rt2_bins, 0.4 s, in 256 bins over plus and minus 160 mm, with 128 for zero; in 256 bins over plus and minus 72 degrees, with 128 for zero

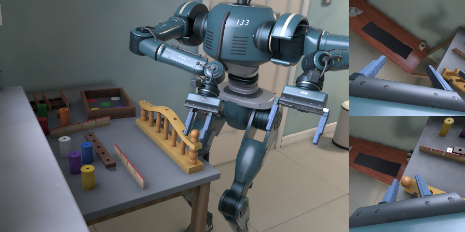R 459 123 127, 63 14 -77, 22 -97 0, 44. L 404 391 205, 63 6 -78, 9 -100 -1, 110. Base. Camera 1214 630 586, -72 -56 -41, -63 77 5

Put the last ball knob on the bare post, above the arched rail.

0 122 107 164 129 131 125 152 128 128 128 128 128 128 0 128 128 128
